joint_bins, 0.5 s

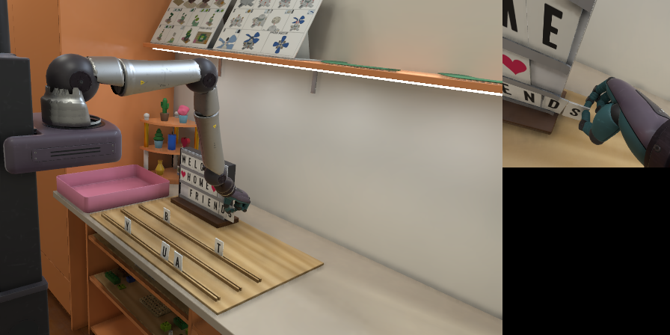R joints 2 88 10 73 -4 -24 8, 666 94 81, 12 23 -97, 99 -9 10, 0, tips 18 38 106, 19 51 108, 7 45 62, -10 42 56, -22 42 51. Torso joints 963. Base. Camera -298 -1041 696, 64 71 -28, 75 -65 8

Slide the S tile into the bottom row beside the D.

109 128 123 125 151 128 125 0 128 128 128 128 128 128 128 128 128 128 128 128 128 128 128 128 128 128 128
